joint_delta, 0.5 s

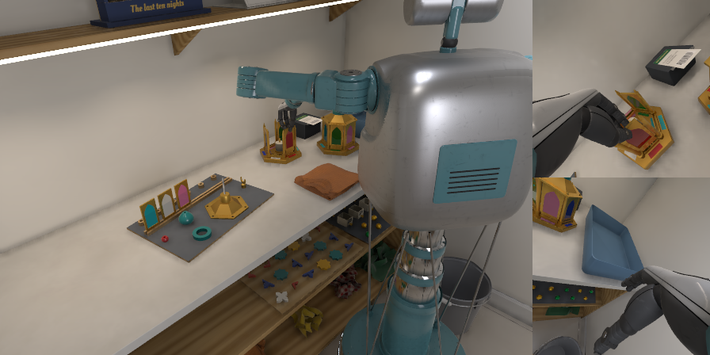R joints 10 25 -5 139 18 -101 23, 399 -253 142, 0 0 -100, 100 0 0, 96, tips 15 -12 123, 21 106 124, 4 106 125. L joints 96 58 -109 105 45 -66 94, 543 342 142, 4 -4 -100, -86 -51 -2, 0, tips 15 -38 124, 21 -54 125, 4 -53 125. Torso joints 350. Base. Camera -878 512 733, 87 -4 -50, -8 -100 -6

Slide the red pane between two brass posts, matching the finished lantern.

L495495504501497486516499t500490497i500505498m501504498 B500500500
